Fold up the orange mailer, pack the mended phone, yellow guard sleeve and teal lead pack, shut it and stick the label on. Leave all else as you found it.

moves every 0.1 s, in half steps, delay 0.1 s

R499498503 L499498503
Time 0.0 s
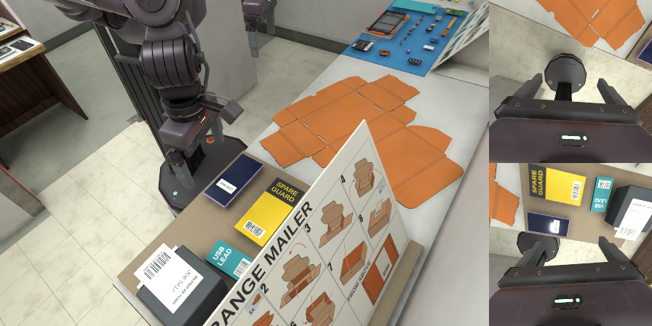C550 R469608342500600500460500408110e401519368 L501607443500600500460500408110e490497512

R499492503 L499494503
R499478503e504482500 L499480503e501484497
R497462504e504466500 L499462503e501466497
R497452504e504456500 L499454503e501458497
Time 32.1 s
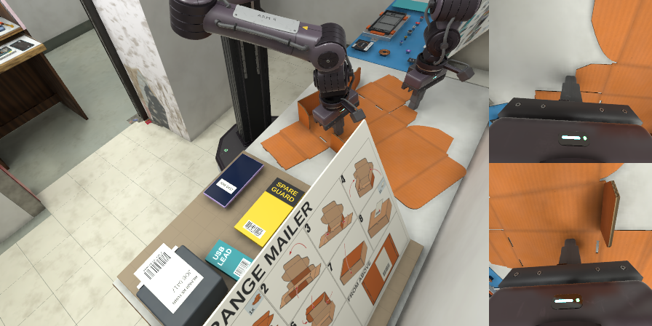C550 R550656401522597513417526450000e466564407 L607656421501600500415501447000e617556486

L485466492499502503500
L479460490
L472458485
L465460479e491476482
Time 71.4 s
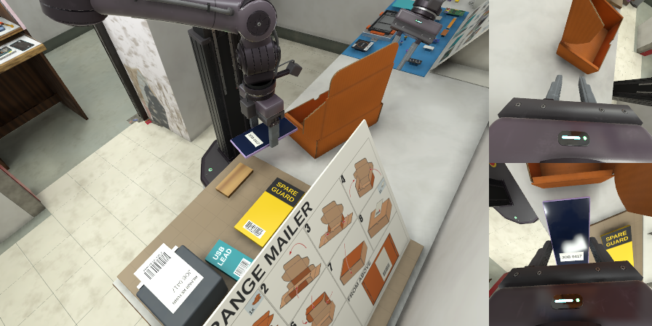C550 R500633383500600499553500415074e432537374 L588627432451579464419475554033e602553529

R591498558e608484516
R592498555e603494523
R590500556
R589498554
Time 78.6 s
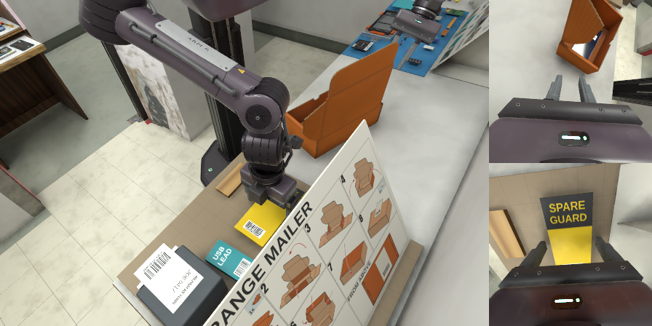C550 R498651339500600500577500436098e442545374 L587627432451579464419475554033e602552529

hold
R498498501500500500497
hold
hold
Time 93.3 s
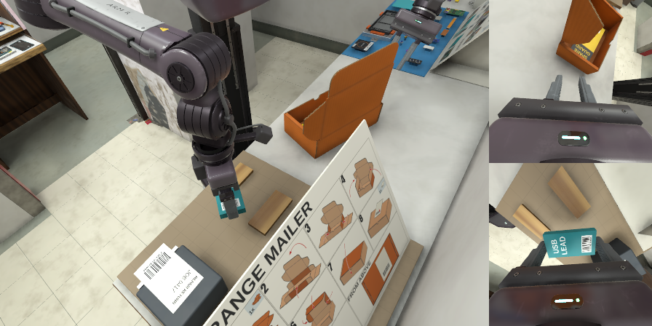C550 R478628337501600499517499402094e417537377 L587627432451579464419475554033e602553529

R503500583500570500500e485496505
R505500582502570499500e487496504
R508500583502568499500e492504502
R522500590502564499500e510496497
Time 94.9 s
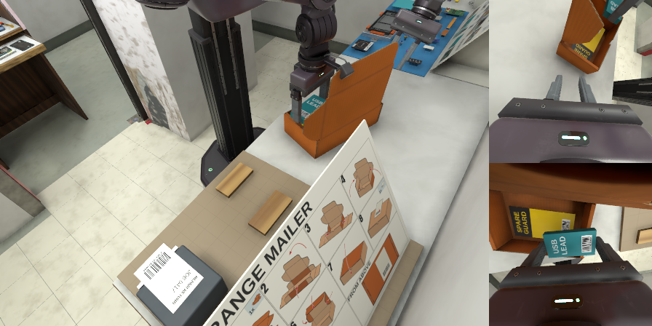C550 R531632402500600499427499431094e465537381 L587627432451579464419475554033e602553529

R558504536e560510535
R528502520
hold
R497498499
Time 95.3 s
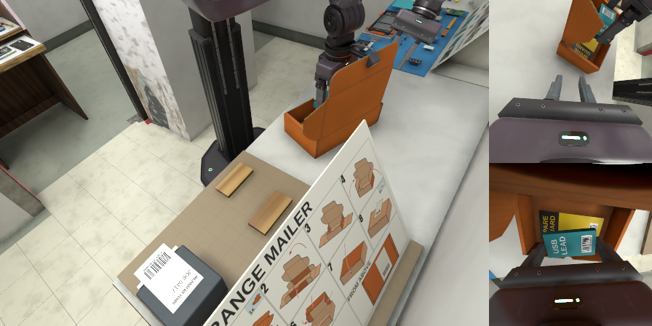C550 R545634410500600499428499431094e479539388 L588627432451579463419475554033e602553529

R497498499
R498500501
R498512501
R496526500
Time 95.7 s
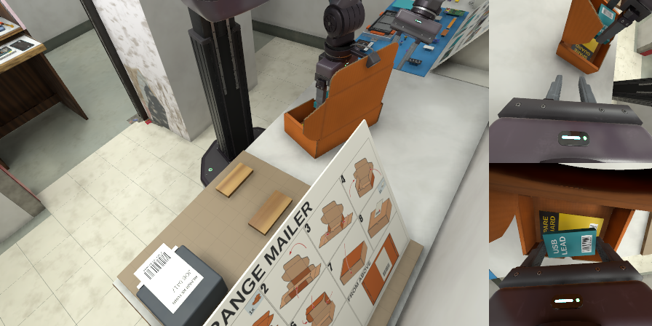C550 R545634410500600499428500431094e479539388 L587627432451579464419475554033e602553529

R496536500
R496540500
R498542501
R498542501
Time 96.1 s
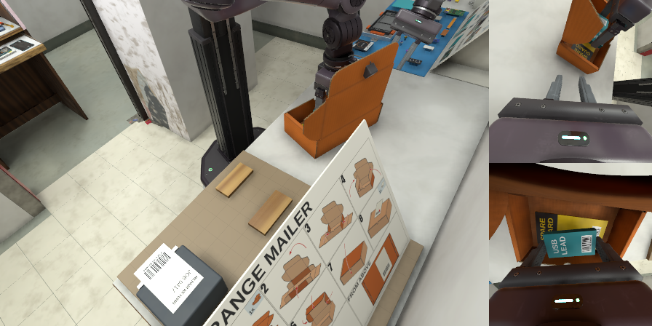C550 R544641410500600499428500431094e480544388 L587627432451579463419475554033e602553529

R498534501
R496526502
R496516500
R497508499500500500508
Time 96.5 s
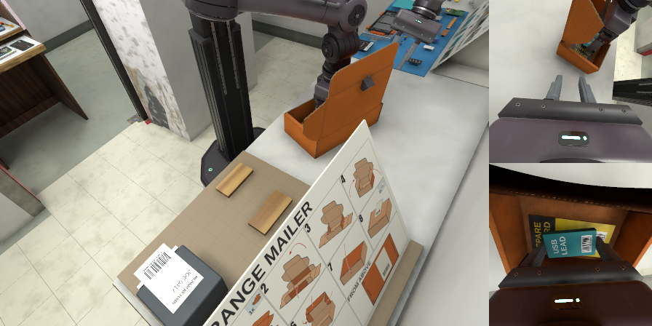C550 R545650410500600499428500431094e481549389 L587627432451579463419475554033e602553529

hold
hold
hold
hold
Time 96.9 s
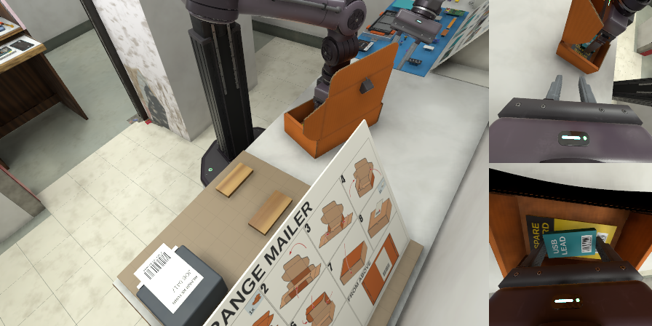C550 R545651410500600500428500431095e481550389 L587627432451579463419475554033e602553529

hold
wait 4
R496498497
hold
hold
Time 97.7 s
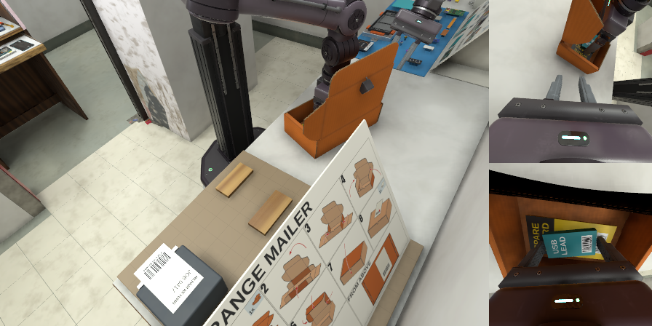C550 R545651409500600500428500431102e481549389 L587627432451579463419475554033e602553529

hold
R498470501e499480498
R496438500499498498495e490460494
R488418499499490494500e471452483
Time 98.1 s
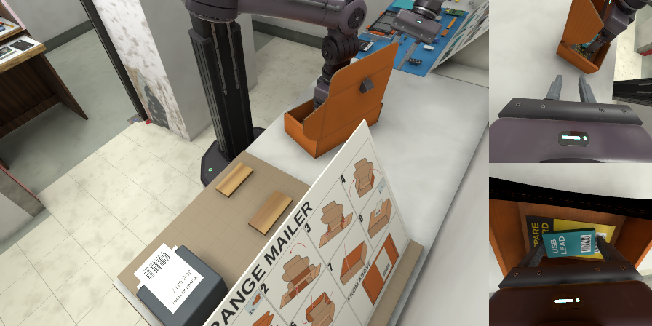C550 R545648409500600500428500431102e481548388 L587627432451579464419475554033e602553529

R481412494500480487483e452446475
R469434486497466477500
R459462480496452469478
R455476480496444464500
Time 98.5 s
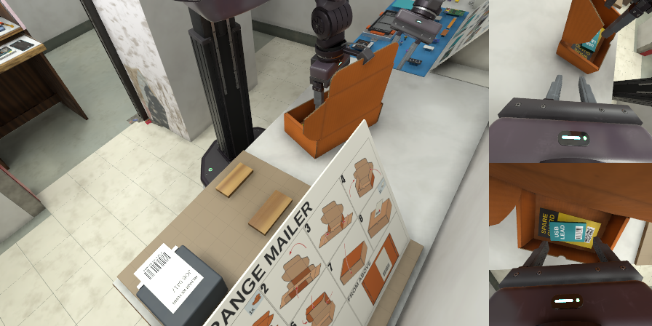C550 R541631407511599499440506420085e469537382 L587627432451579463419475554033e602553529

R455478480496444464488
R455478482496444464500
R455480482496444464488e369510491 L496500502500498500500
R456478479495444462500e368512505 L486502498504484498500
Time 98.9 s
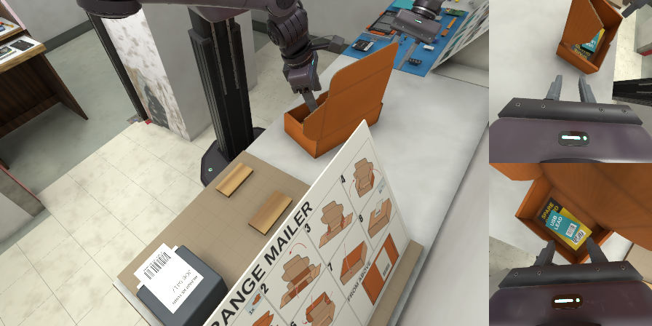C550 R531626403537593506482514403061e440536375 L587627432451579463419475554033e602553529

R456476479495446462489 L475506494508470494500
R457474476498448459500 L465510493512456492500
R460468473500450455492 L457512490513446491500
R466460468505458451500 L454512489513442491500
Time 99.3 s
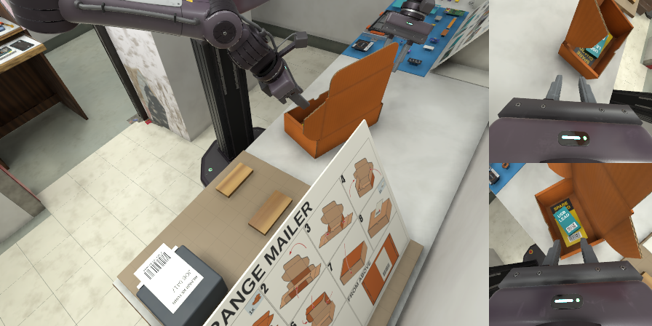C550 R522621398557579523526509404039e411541378 L583629431463583459409476534033e601553533

R474452461512466447500 L456512488513440491500
R485442456521480443500 L456514488513440491500
R499432453529492441500 L459514489513442491500
R520434450533498444500e512534492 L464510491512452492500e515506421
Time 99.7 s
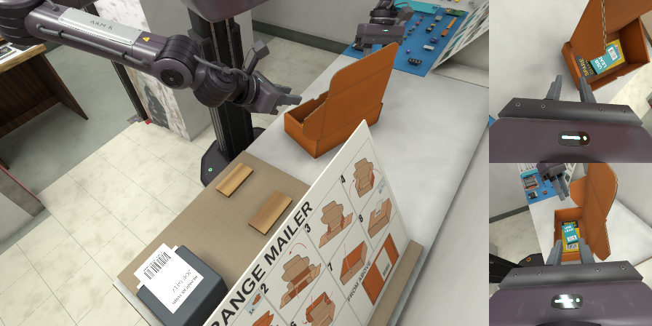C550 R517610390575548545551501414031e396547385 L573632428488589457403481488033e602555528

R541444448533500450500 L472508494508464494500
R554464460529498464500 L487504497505478497500
R556480473522500476500
R538488490512502488500
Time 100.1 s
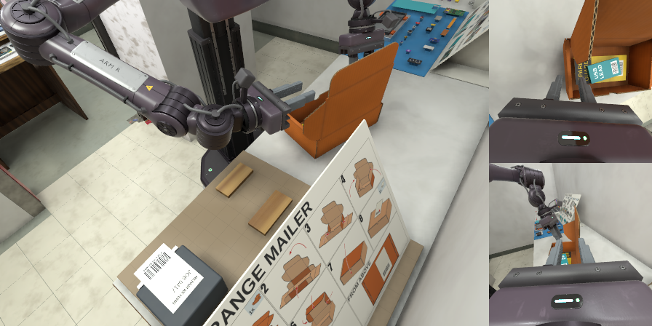C550 R525598377585504553553502415031e405559381 L567634426504592462410487459033e604556514

R513494503
hold
R499498503500500500500
R502500504 L498504501501498497500
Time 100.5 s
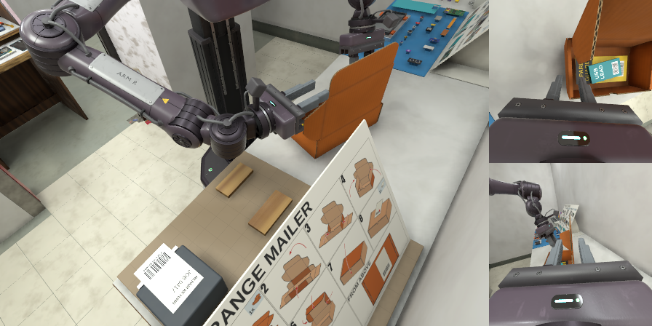C550 R528597376585500552552502415031e406560380 L567634427504592462410487459033e604556514

R517500512 L496524500499486485500
R531498523 L494542501497474472500
R537498524 L495550498497480477500
R534498523500500500469 L497550499497492490468
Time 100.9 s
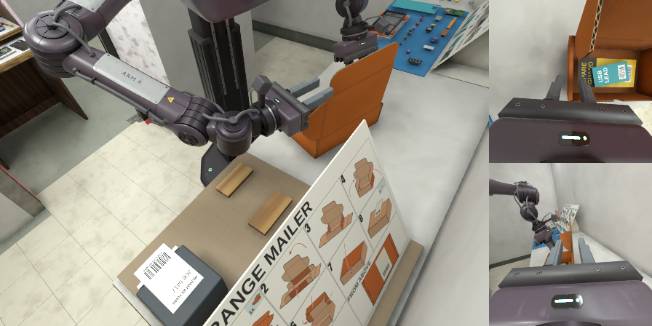C550 R532598379585500552552503415031e408561379 L566639427518591463413497450033e604559505

R520498517 L499532503
R507498510
hold
hold
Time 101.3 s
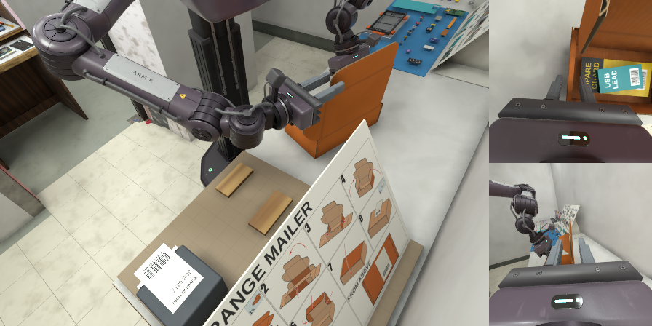C550 R537597382585500553552503415031e411562379 L566646426523590463415500447033e603563502

hold
hold
hold
R497498504496500497500
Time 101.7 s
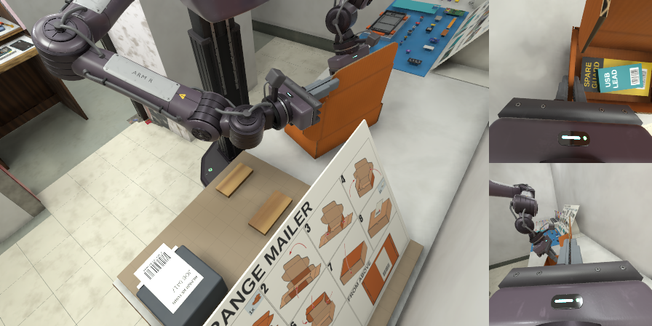C550 R537597382585500552552503415002e411562379 L566646426523590463415500447009e603563502

R494500510477500485500
R490502516453500472500
R486506522431500458500e503480496
R484512526414500447500
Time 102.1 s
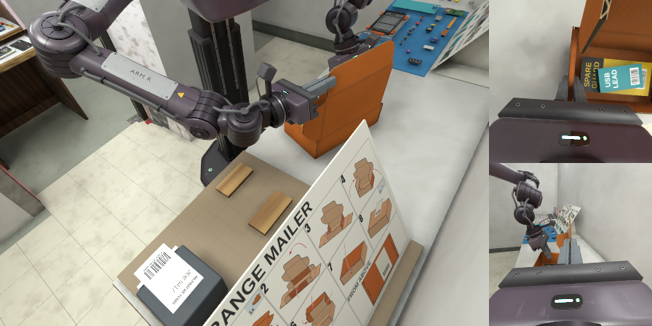C550 R536598384585500552550474418002e410561379 L566646426523590463415500447009e603563502

R485520523407500443500 L499500503
R487526520405500442500 L499500503
R490530516405500442500e521492492
R494532510406502444500e519498493
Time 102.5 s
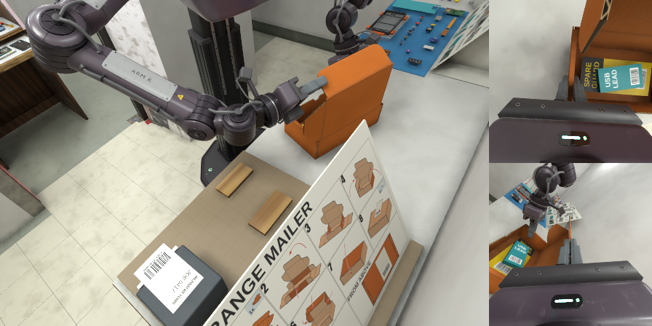C550 R532602389585499553524412460002e411558378 L566646426523590462415500447009e603563502

R497532504412502448500e520506495
R500528500421502452500e519514497
R502522499434502461500e511514499
R503514496450502471514
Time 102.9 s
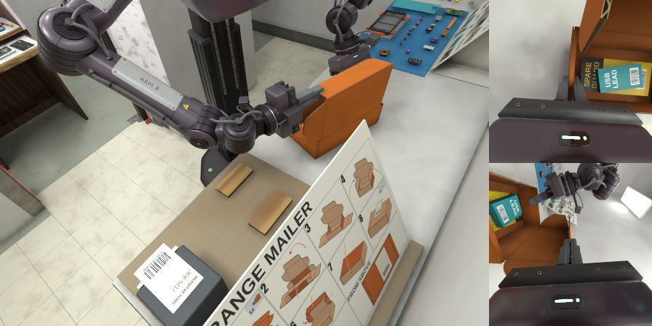C550 R532609389585499553486403521002e414559377 L566646426523590462415500447009e603563502

R502506499474502484500
R502500499491502495500
hold
hold
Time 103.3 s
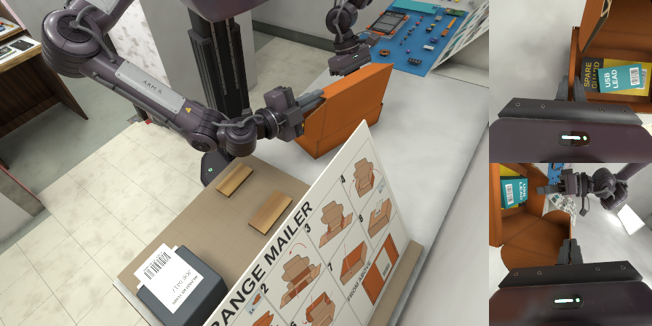C550 R533611389585500553477410537010e416560377 L566646426523590462415500447009e603563502

hold
hold
hold
R482498495512500507500
R463494485520500514505
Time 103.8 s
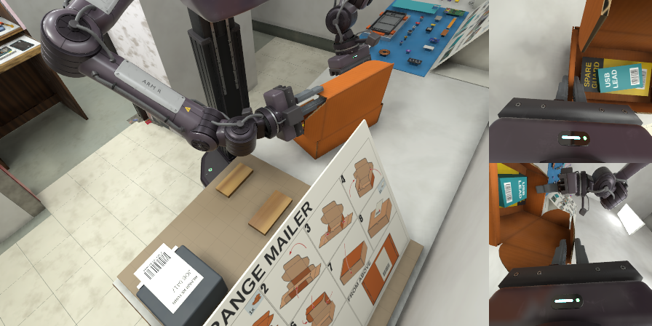C550 R532610389585500553478409535016e415560377 L566646426523590462415500447009e603563502

R442498468510500506500
R426504454491500495511
R426510449470498484500
R437514449453498476507
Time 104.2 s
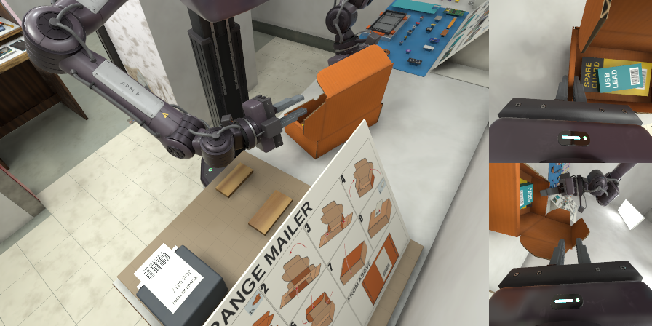C550 R519611380585500552479409535026e407559380 L566646426523590462415500447009e603563502

R464518458442496482500e494488501
R492520466439496490500e505478496
R511520472437494495500e511472490
R517522476437494498500e514472493
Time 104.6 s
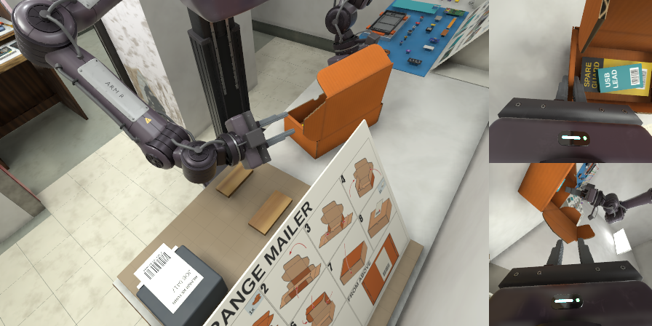C550 R513615371584513552468435569028e405555380 L566646426524590463415500447009e603563502

R518522478437496500500e509474496
R517522476437496500500e509478496
R519522475437494498500e507486496
R520520477438494497500e505496497 Le499500498
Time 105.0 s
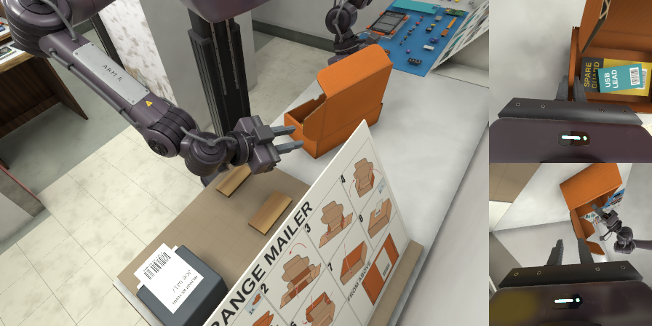C550 R517621365583536543464475590028e406550379 L566646426523590462415500447009e603563502

R514518480448496499500e505498496
R513514489460498500500e503502496
R531506514478498500500e513512494
R543500537494498501507e522512491
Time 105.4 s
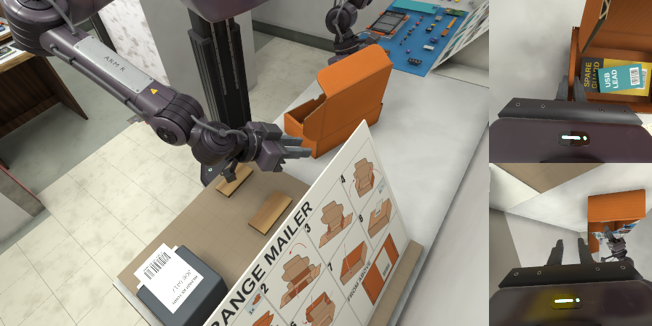C550 R521624361582549530461508592028e407549379 L566646426523590462415500447009e603563502

R520498546501496502500e511502495
R493498544504492503530
R491500540506488504500
R506498539506486504533
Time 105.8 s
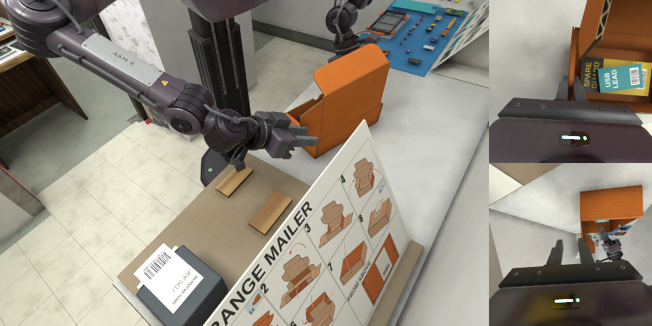C550 R524625370579550535457506590036e408550379 L566646426523590462415500447009e603563503

R524498548506486504500
R535496558508486503500
R544496554505492502500
R547496541503498501488
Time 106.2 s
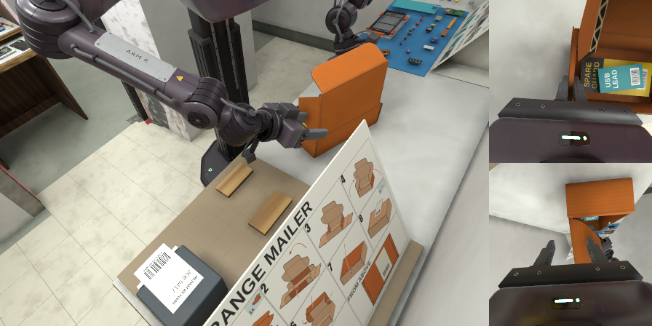C550 R531625381574550545448501585062e415550376 L566646426523590462415500447009e603563503

R545498527500500500500
R539498512500500500473
R524498504
R510498502500502500460
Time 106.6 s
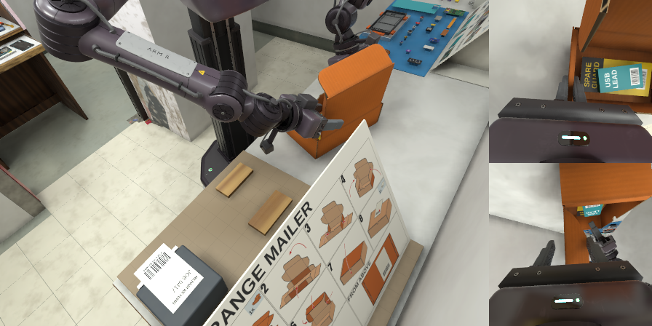C550 R538624385573550546447500585058e421551375 L566646426524590463415500447009e603563502

R502500499499502498460
R500500500499500498463
R498500501
hold
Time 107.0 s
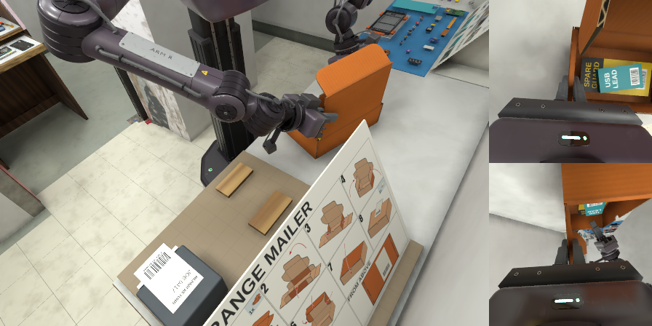C550 R539624385574550546447501585007e422551375 L566646426524590462415500447009e603563502

hold
R499500503500502500517
hold
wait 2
R500498500
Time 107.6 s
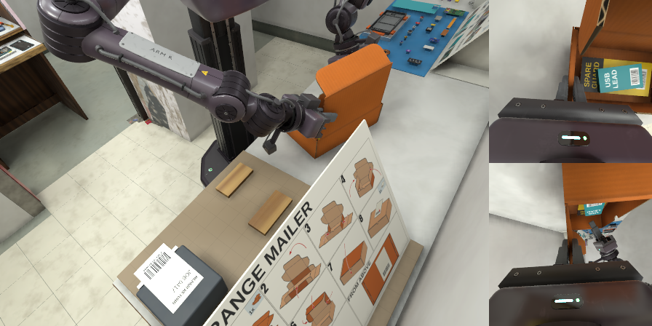C550 R539625385573550546446501584012e422551375 L566646426523590462415500447009e603563503

hold
R498498501500502500513
R486494498
R465492493500500500503 L498500501502502499517
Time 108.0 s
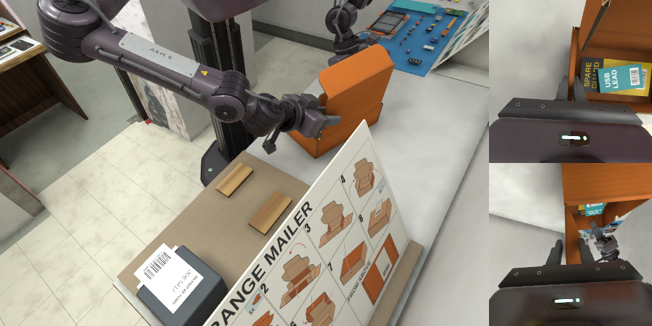C550 R539625385574550545447500585036e421551375 L566646426523590462415500447009e603563502

R437486480
R418478469
R428456471497500504500e447464519
R453428476494500510500e464454518
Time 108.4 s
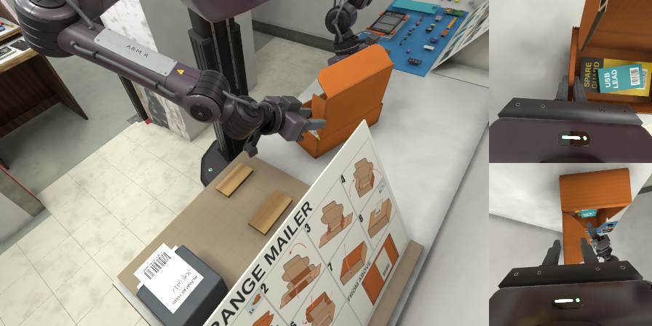C550 R526622380574550545448501585039e410549378 L566646426524590463415501447012e603563502

R484408486493500512500e484452512
R507402496492498515503 L502494504499502503500
R533410508491498518500 L503468505501508511500
R556426524489500519508 L504444507503520519506
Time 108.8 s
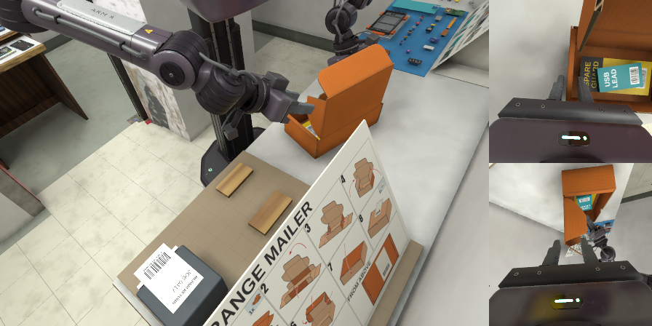C550 R521603376569558542448501585039e405538381 L566646426523590463415500448026e603563503

R576458541490500516500 L507444510500540522500
R587484551491500513507 L512454512497556521514
R592496555491500513500 L518470509492566515500
R589496554490500512503 L519488506489570510523
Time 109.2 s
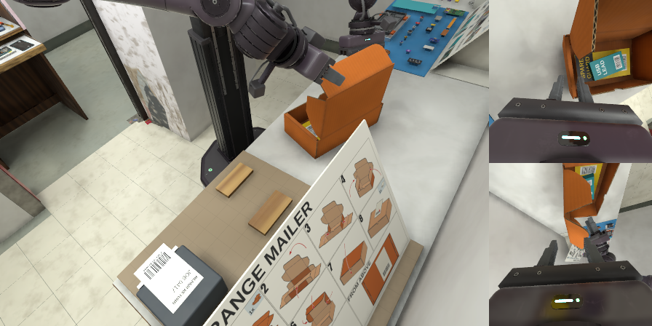C550 R537593384561569538447500585052e420529378 L568635428498592460404487474026e604556520

R573498544494500510500 L518498505490570507500e496490524
R554498533495500507500 L514498502488570504513e500492500
R526498516 L508500498487570500500e505494482
R504498505 L500502496485568496516e508500467
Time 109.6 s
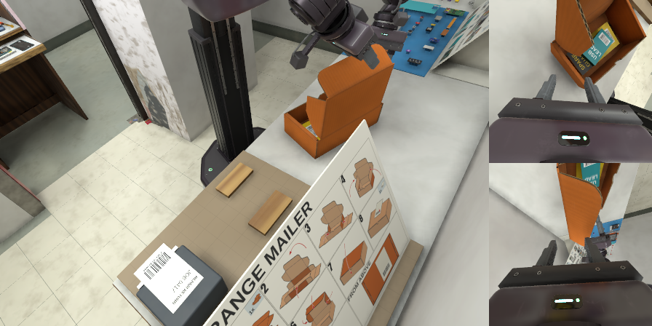C550 R555593394555577534447501585055e441524378 L573633429468587462408481534062e603554526

L495502489482568491500
R496496500 L491506487480566487512
L494508487483554488500
L495504489487540491500
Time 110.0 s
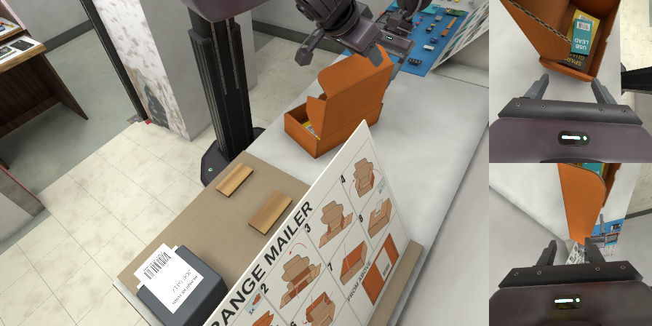C550 R555593394555576533447501585055e441525378 L572634427457585469432492573088e604554520

L496500495491524495500
hold
hold
R505520511500502500500 L490512494
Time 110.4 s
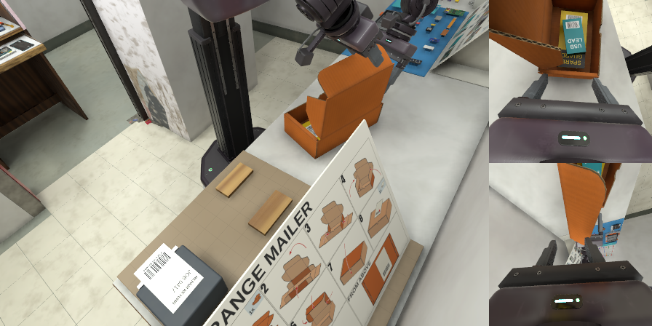C550 R555593394555576534447501585055e441525378 L572635425455585472448500585088e604554517

R513542522 L485526487
R499552534e516518497 L489528492
R478548542 L496522500
R469542546 L497512504
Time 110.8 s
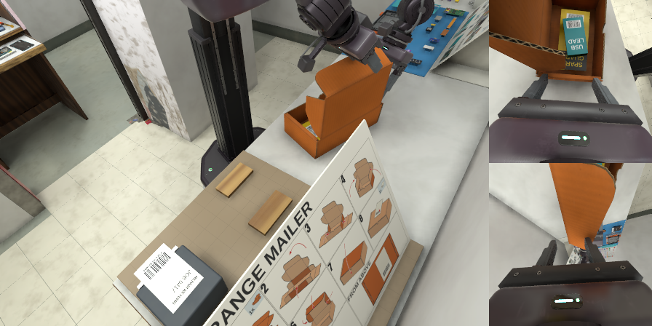C550 R556602400555577533448500585055e442528377 L570640423455585472448500585088e604556514

R471540545 L497512504
R474544542
R475548539
R477550534497500499500
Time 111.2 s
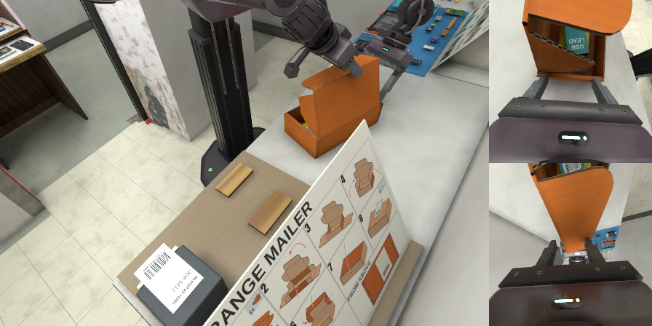C550 R551610408555576533448501585055e441531376 L570640423454584471448500585088e604557514

R482552527494500496500
R488552517485500492500
R493548508479500488500
R496542502481500489500e511514499
